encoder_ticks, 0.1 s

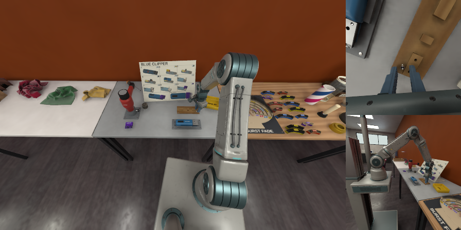R joints -2 46 6 99 -8 35 66, 587 63 27, 1 -1 -100, 79 62 0, 23. Torso joints 549. Base. Camera -4 162 731, 58 9 -81, 16 -99 0
2022,2571,2119,3179,1951,2444,2794,23,549,0,0,2048

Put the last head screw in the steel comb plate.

2021,2570,2119,3181,1951,2443,2794,0,548,0,0,2048
